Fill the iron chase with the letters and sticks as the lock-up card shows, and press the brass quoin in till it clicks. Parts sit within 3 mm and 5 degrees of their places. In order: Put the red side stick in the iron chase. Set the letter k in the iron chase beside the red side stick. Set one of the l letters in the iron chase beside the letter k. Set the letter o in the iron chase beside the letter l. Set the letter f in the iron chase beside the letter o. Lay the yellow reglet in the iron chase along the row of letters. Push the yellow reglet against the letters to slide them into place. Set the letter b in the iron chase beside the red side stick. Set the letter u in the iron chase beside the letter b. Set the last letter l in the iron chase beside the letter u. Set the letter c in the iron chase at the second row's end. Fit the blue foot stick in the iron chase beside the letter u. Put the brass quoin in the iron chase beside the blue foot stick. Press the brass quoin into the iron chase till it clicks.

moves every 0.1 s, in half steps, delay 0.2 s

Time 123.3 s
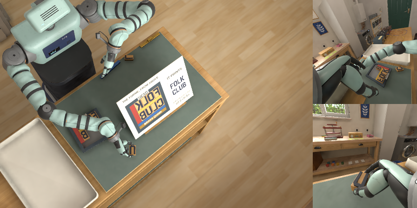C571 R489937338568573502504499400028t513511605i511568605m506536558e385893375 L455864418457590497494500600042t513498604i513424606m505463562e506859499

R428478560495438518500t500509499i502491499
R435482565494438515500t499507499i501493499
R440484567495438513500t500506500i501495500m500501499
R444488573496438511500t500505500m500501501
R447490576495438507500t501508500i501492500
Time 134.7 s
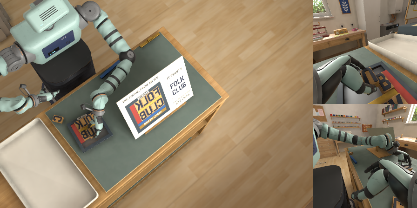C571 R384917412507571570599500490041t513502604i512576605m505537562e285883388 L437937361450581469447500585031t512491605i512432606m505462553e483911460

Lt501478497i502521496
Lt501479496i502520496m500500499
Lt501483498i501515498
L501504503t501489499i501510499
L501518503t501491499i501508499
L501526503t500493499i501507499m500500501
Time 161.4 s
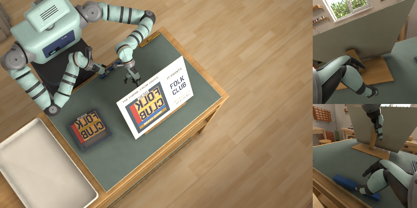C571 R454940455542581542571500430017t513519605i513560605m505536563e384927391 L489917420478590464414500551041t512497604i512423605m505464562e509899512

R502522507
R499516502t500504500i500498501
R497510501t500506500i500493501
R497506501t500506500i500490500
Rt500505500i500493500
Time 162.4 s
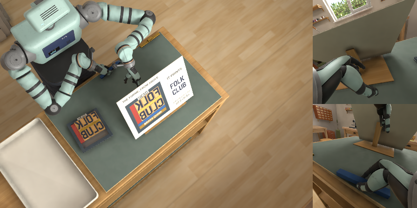C571 R456948457541581542572500430006t513526605i513551606m505536562e384929393 L489917420478590464414500551041t512497604i512423605m505464562e509899512

R497452497t501515495i502486494m500500497
R494446483i502485494
R492450460500502500500t502516495i503485494m500500497
R487462429502504501500
R483472404501506498500e441470435
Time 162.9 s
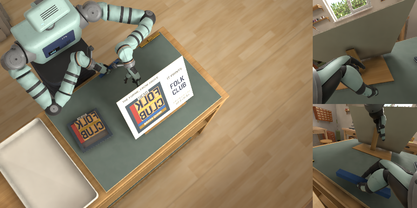C571 R456938454541581542572500430005t513526604i513550605m505537558e386926391 L489917420478590464414500551041t512497604i512423605m505464562e509899512

R482478395501508498500m500500498e429468434
R482482395500508500500e423472443
R482484397500508500500e420476450
R482486395501508498500m500500498e418476458
R482492395501508498500
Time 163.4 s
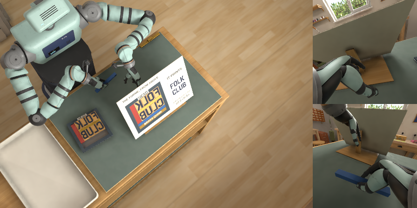C571 R452932427544580540567500426005t513526604i514550605m505537555e370918376 L489917420478590464414499551041t512497604i512423605m505464562e509899512

R481494392500508500500
R481498392500508500500
R482502395501508498500
R482508395499508497500
R482510395499508497500
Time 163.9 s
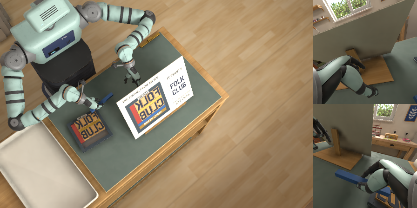C571 R447931397547580538562501421005t513526604i514550605m505537553e348912368 L489917420478590464414500551041t512497604i512423605m505464562e509899512

R482514395500508500500
R483516397500508500500
R485516404501506498500
R486514413499506497500
R486512430498506499500
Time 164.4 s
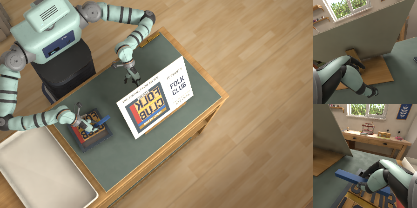C571 R443935367550579535556501417005t513526604i514550605m505537553e334908367 L489917420478591464414500551041t512497604i512423605m505464562e509899512

R489510451500504500500
R495504474t503516495m500501499
hold
R499496502498502499500
hold
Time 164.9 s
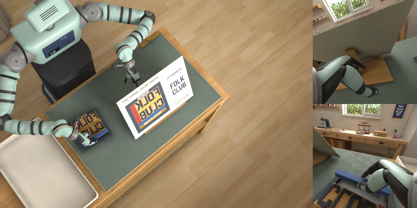C571 R441938353552579534554501416005t513526604i514550605m505537553e331907367 L488917420478591464414500551041t512497604i512423605m505464562e509899512

hold
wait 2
R500496504
hold
hold
R499498502
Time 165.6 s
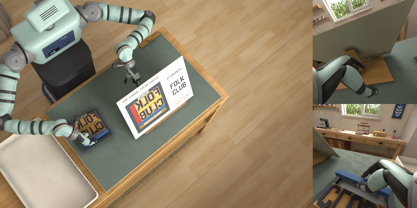C571 R441938353552579533553500415005t514526604i514550605m505538552e331907367 L489917420478591464414500551041t512497604i512423605m505464562e509899512

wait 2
R497510503499506504500
R494522504498512506500
R493516502499510504500
R493504497t503516495
R494500500499500504500
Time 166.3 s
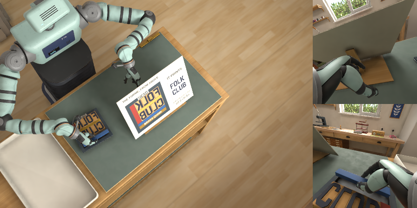C571 R441941353552580530549500413005t514526604i514550605m505538552e332909367 L489917420478591464414500551041t512497604i512423605m505464562e509899512

R497502501496500505500
R501504503495500507500
R501502503497500507500t502512496i501489496
R501500503t501504499i500496499
Rt500499500i500501500
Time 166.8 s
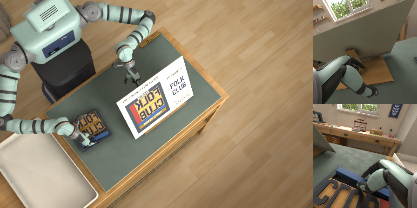C571 R440943353549583527548500412005t515526604i514550605m505538552e332909367 L488917420478591464414500551041t512497604i512423605m505464562e509899512

Rt500499500i500502500
Rt500499500i500503500
R499498502t500499500i500503500
Rt500498500i500504501
Ri500505501
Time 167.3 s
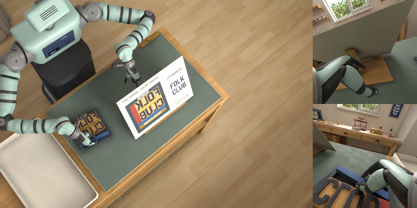C571 R440944353547584527548501412008t515524605i514551605m505538552e333909367 L488917420478591464414500551041t512497604i512423605m505464562e509899512

R499496502501500503500t500497500i500506501
R500488500517500511500t499494500i500510501m500499504
R500480500535500520500t498495500i499509501m500500505
R499484502541500522500t498490500i499510500m500500505
R496492505537500521500t498490500i499505500m500500505
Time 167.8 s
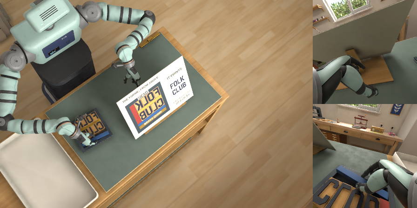C571 R440943353544584531548508412012t515522604i514556605m505538553e335907366 L488917420478591464414500551041t512497604i512423605m505464562e509899512

R492496510524500511500t499495500i499502500m500500504
R491498514t499500500i499500500m500499504
R488502515t500502500
R490504515e494496500
R493502512m500500501
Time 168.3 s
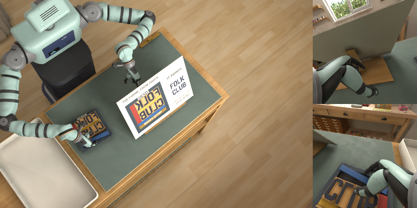C571 R439942355533578553544536418025t513513604i513564606m505537561e339902364 L489917420478591464414500551041t512497604i512423605m505464562e509899512

R495498509
R495498507
hold
R497496501
hold
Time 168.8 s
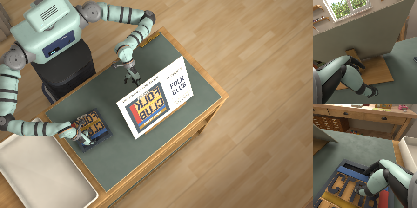C571 R437943358533578553544536418023t513515604i513564605m505536562e337901364 L489917420478591464414500551041t512497604i512423605m505464562e509899513

hold
Ri500499500
R501492503
R504486500
R512478507
R526470521
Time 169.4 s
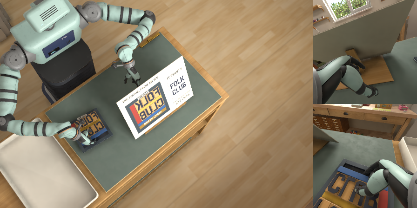C571 R437942358533578553545536418023t513515604i513564606m505536562e338901364 L489917420478591464414500551041t512497604i512423605m505464562e509899512

R541468537
R554476555
R555488557
R546498548
R531506531
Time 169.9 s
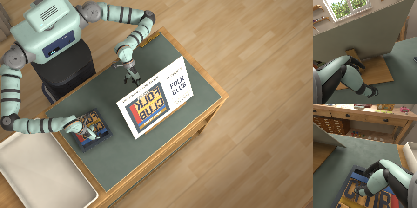C571 R447936365533578553545536418023t513515604i513564606m505536562e346898364 L488917420478591464414500551041t512497604i512423605m505464562e509899512

R512510513
R497510501
R492506499
R492500499
R493498497
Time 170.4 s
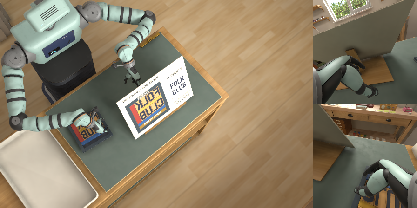C571 R454938372533578553544536418023t513515604i513564606m505536562e354900365 L489917420478591464414500551041t512497604i512423605m505464562e509899512

R494500498
R496502499
R497504501
R497506501
R497506501
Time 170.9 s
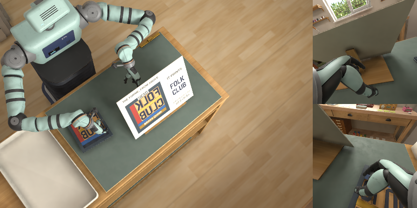C571 R453939371533578553545536418023t513515604i513564606m505536562e352900365 L489917420478591464414500551041t512497604i512423605m505464562e509899513

R497504501
hold
hold
hold
R499498502
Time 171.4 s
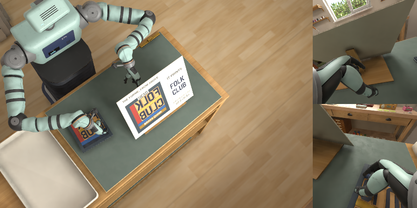C571 R453941371533578553545536418022t513515604i513563605m505536562e352902365 L489917420478591464414500551041t512497604i512423605m505464562e509899513

R499494502i500501500
R497474501
R494450504498500499500
R485438518489504496500
R475434531476510489500
R464428544467516485500
R459428551463518484500
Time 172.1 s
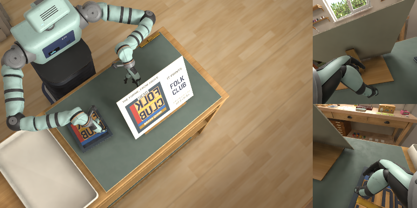C571 R451933373535580549544533416023t513515604i513564605m505536562e351897364 L489917420478591464414499551041t512497604i512423605m505464562e509899513

R466444545469516486500
R477464532480512490500
R489482517489506496500
hold
hold
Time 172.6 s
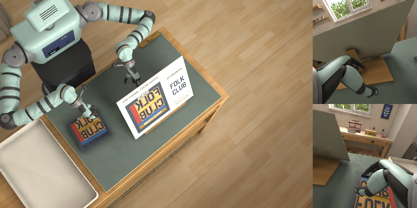C571 R443917383551584519533502406023t513515604i513564605m505536562e347888362 L489917420478590464414500551041t512497604i512423605m505464562e509899512

hold
hold
hold
B500502500
B498509500
B495519500
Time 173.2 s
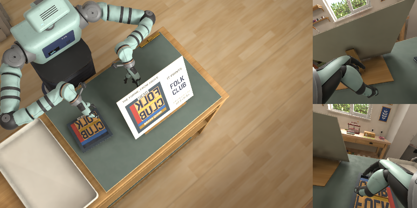C571 R443917383551584518532500405023t513515604i513564605m505536562e348888362 L489917420478591464414500551041t512497604i512423605m505464562e509899512

B493528500
B491537500
B489545500
B488551500
B487557500
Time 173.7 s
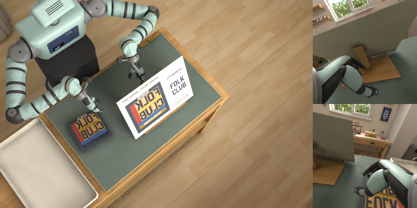C571 R450917393551584518532500405023t513515604i513564605m505536562e355887372 L496917429478591464414500551041t512497604i512423605m505464562e517899523

B486561500
B485563500
B484565500
B484564500
B485562500
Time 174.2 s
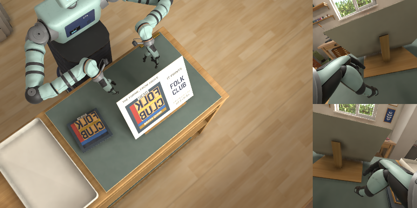C571 R471917418551584518532500405023t513515604i513564605m505536562e375888398 L516917455478591464414500551041t512497604i512423605m505464562e537899548

B486559500
B488554500
B489547500
B490540500
B493531500
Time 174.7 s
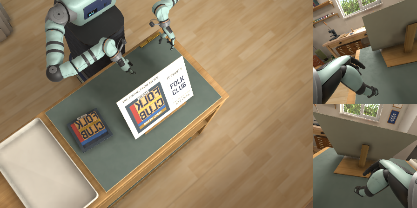C571 R492917447551584517532500405023t513515604i513564605m505536562e396888425 L538917483478590463414499551041t512497604i512423605m505464562e558899575

B495522500
B497513500
hold
hold
hold
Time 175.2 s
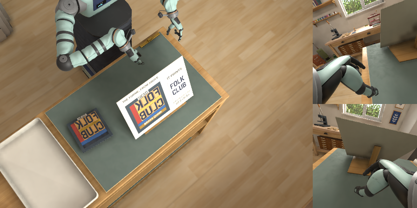C571 R502917459551584517532500405023t513515604i513564605m505536562e405888438 L547917496478590464414499551041t512497604i512423605m505464562e568899587

hold
hold
hold
hold
hold
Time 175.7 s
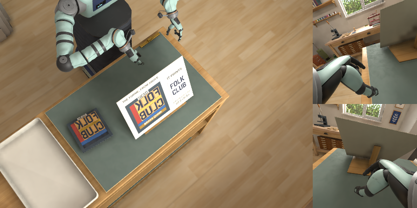C571 R502917459551584518532500405023t513515604i513564605m505536562e406888438 L547917495478591464414500551041t512497604i512423605m505464562e568899588

R501498509500486500500t500498500i500501500 L510490485
R507500522501472498500t500496500i500504500 L525486467
R512504530501458498500 L538490450
R514506535501448498500 L545496442498502499500
R515506538501444498500i500501500 L538502450
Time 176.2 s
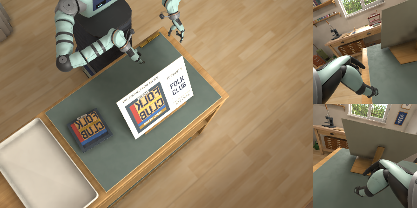C571 R502917461549584523542500409025t513514604i513565605m505536562e405889438 L550916491478591464414499551041t512497604i512423605m505464562e568899585

R517506541503444499500 L527506468499500497500
R516506542503444499500 L515502484
R516510542501442496500
R518514543503442497500
R518516543503444499500
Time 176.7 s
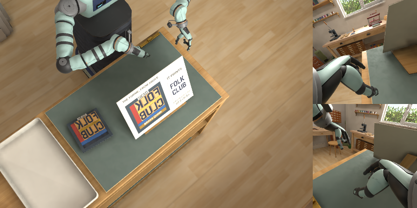C571 R507920472532583545581501442029t513511604i513568605m505536562e405893438 L559917480478591464415499552041t512497604i512423605m505464562e566902577

R520518542503444499500
R520522544503444499500
R520524544502444501500
R517524545500444500500
R517526545501444498500
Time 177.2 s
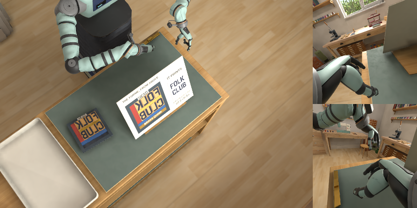C571 R512926484504582557600500493029t513511604i513568605m505536562e416899441 L559917480478591464415500552041t512497604i512423605m505464562e566902577

R517528545503444499500
R518528543502448501500
R515526540500452500500
R511522532500462500500
R506514524500474500500
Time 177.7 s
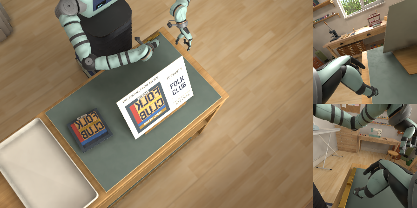C571 R516934496474581553590500544029t513511604i513568605m505536562e436906449 L559917480478591464415500552041t512497604i512423605m505464562e566902577

R501506513498486499500
hold
hold
hold
hold
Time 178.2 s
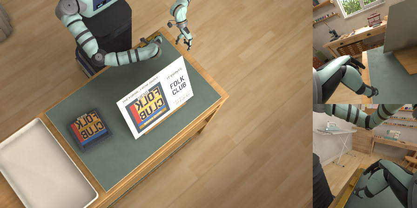C571 R518938501463581546578500563029t513511604i513568605m505536562e445907456 L559917480478591464415500552041t512497604i512423605m505464562e566902577

hold
hold
R496496499
hold
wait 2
R491510518500498500500
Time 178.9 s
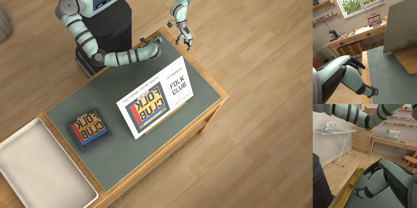C571 R518938501463581546578500563029t513511604i513568605m505536562e445907456 L559917480478591464415500552041t512497604i512423605m505464562e566902577

R485522535
R485528533500498500500
R489528524501498498500
R493522512501498498500
R496516505t500503500i500497500
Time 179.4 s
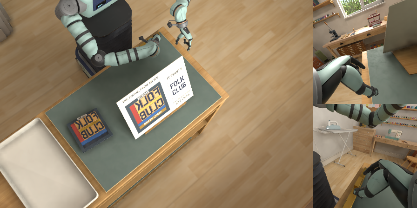C571 R516943507462581545577500564029t513511604i513568605m505536562e444910457 L559917480478591464415500552041t512497604i512423605m505464562e566902577

R497510503t500505500i500495500
R497504501t500505500i500495500
R497504501500500500500i500495500
Ri500495500
Rt499505500
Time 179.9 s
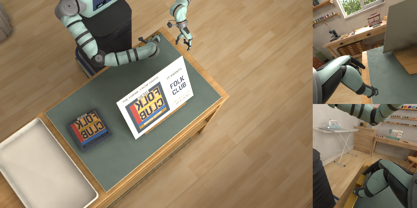C571 R516946508462581545576500565026t514512605i513565606m505536562e444913458 L559917480478591464415500552041t512497604i512423605m505464562e566902577

Rt499505500i500494500
hold
Rt499505500
Rt499505499
Rt499501499i500496499
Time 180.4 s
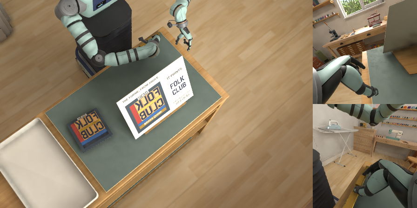C571 R516946508463581546577499564022t514515605i513563606m505536562e444913458 L559917480478591464415500552041t512497604i512423605m505464562e566902577

Rt500520495i502478494m500500499
Rt503537485i506462482m500500497
Rt505547474i508454470
Rt504543477i507459474m500500497
Rt504540480i507461478m500500497
R496498500t503535485i506465483
R496478500t501528490i504471488m500500497
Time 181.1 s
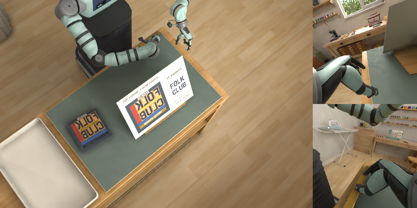C571 R516947508463581545576499564014t514520604i513558605m505537559e444913458 L559917480478591464415500552041t512497604i512423605m505464562e566902577

R494454498500502500500t501520494i503478493
R487444482500512500500t500513497i502486496m500500497
R476446457500524500500t500505499i501493499
R461460427500540500500t500504499i500494499
R449476404500554500500i501495499m500501499
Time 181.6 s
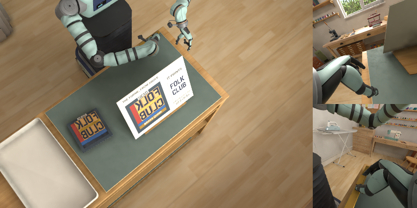C571 R515939506464581547579500561016t513519604i513558605m505537556e442910455 L560917480478591464415500552041t512497604i512423605m505464562e566902577

R443484397502560501500t501505499m500501500
R443484397502562501500t501509498i501491498
R444486400500562500500t502515497i501486496
R444488400500560500500t503522494i503479493
R446488400502560501500t503523493i503478492m500500499
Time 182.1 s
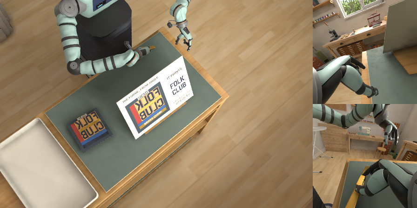C571 R503933481492581558599499515018t512518604i513558605m505537554e411906442 L559917480478591464415500552041t512497604i512423605m505464562e566902577

R446488400502560501500
R445490402500560500500t503520494i503480493
R447492403499562502500t502518495i503481494
R447494403499562502500t502516496i503483495
R448494405500562500500t501513497i502486496
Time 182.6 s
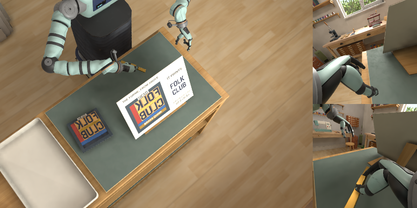C571 R489930453526580554590499457016t513519604i512558605m505538553e382897441 L559917480478591464415500552041t512497604i512423605m505464562e566902577

R448496405498562499500t501511498i502488498
R449498404497562501500t501510498i502490498
R449500404499562502500t501509498i502491498
R450502406500562500500t501507499i501492498
R451502404497562501500t501506499i501494499
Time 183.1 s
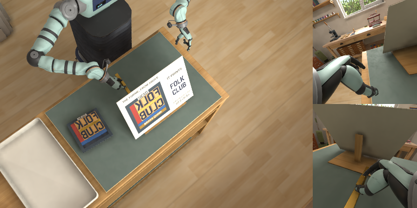C571 R475930425551581530551500414017t513518604i512558606m505537553e368889446 L559917480478591464415500552041t512497604i512423605m505464562e566902577

R453504405499564502500i501493499m500500501
R453506405499564502500t501508498
R453508405497564501500i501492498
R455510406497564501500t501507499i501493498
R455510406499564502500t501506499m500500501
